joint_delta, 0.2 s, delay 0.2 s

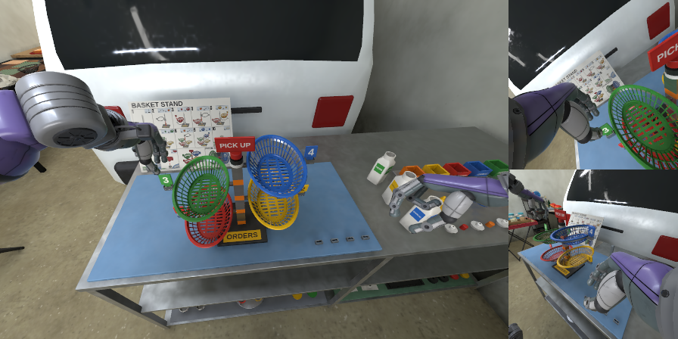R joints 97 109 -91 120 128 -48 -18, 310 -331 1055, -16 47 -87, 94 34 1, 23, tips 15 28 125, 24 66 125, 6 66 125, -10 40 66. L joints 107 59 -86 123 55 -75 67, 492 181 1087, 6 0 -100, -100 2 -6, 22, tips 15 -28 125, 24 -66 125, 6 -65 126, -10 -41 66. Torso joints 490. Base. Head -6 44. Camera 135 -8 1387, 72 -8 -69, -11 -99 0

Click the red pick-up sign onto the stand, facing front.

R500499500499500500500501t500499500m500499500r500500500 L487502496496488508501501t500500500i500500500m499501500r500500500 B500500500 E499500
